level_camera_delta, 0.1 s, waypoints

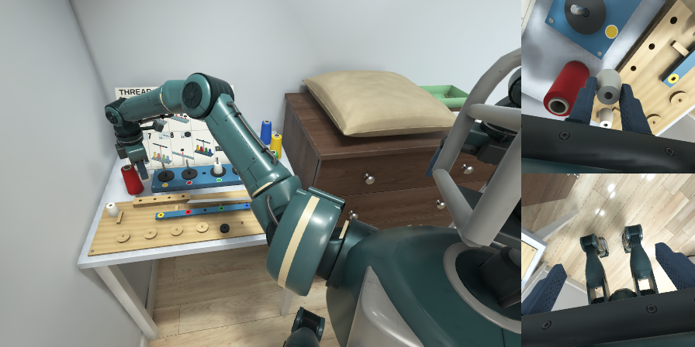R 446 353 400, 0 100 0, 87 0 -50, 110. L -349 544 606, 0 100 0, 53 0 -85, 29. Base. Camera 1417, 3 66 75, 100 -4 0

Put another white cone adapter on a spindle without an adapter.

L528477569500512500492 B500500500
